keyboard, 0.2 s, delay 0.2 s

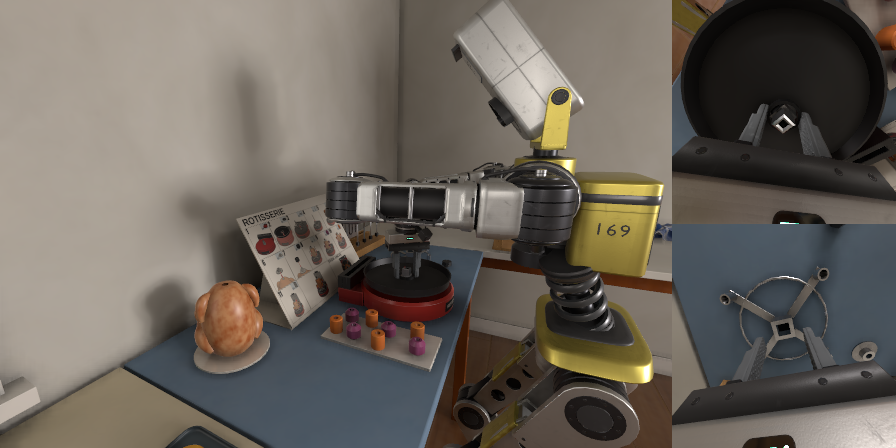R 279 371 1182, 0 100 0, -21 0 -98, 52. L 184 351 824, 0 100 1, -100 0 -9, 44. Base. Camera 435, -1 24 97, 100 3 0

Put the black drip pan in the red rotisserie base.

L> f1 x9
